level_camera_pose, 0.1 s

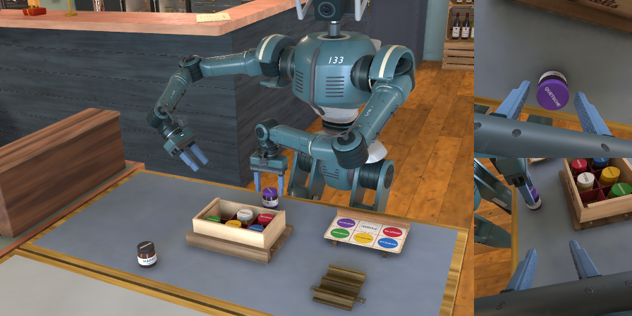R -161 699 1575, 63 70 -32, -45 0 -89, 50. L 64 778 1515, 0 100 0, -89 0 46, 69. Base. Camera 840, -2 40 92, 100 5 0
R460675644563570468455500411050 L516695629500600500411500546069 B500500500

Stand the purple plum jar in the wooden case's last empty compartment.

L516695629500600500411500546034
